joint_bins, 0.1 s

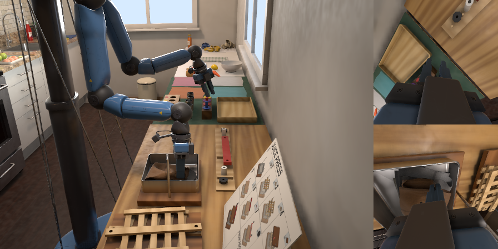R joints 28 -8 99 -12 -89 -26, 337 -405 73, -7 -20 -98, -3 -98 21, 3. L joints -1 10 95 3 -85 -68, 568 193 171, 33 -6 -94, -89 -35 -29, 23. Torso joints 842. Base. Camera 232 -1426 709, 12 91 -40, 99 -14 -3

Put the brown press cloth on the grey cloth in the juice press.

128 127 128 125 129 136 0 128 128 128 128 128 128 62 128 128 128 128
